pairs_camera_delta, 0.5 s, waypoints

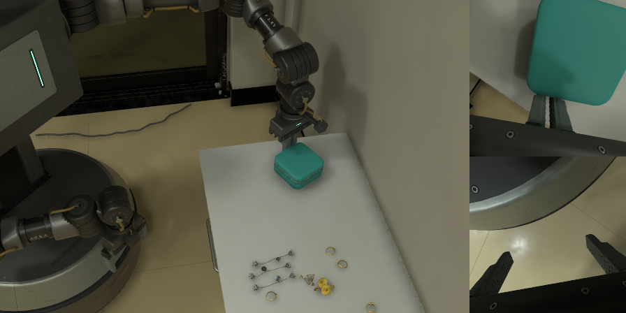R -288 256 1428, -1 67 75, 58 -61 55, 110. L 144 -23 1415, 0 67 74, -79 46 -41, 7. Camera 1489, 1 -67 -75

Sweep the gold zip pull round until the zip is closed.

R: position x=+0 y=+0 z=+0 rotation rx=+0.0 ry=+0.0 rz=+0.1 | L: position x=-35 y=+26 z=-12 rotation rx=+0.4 ry=-0.3 rz=+0.2 grip=-7
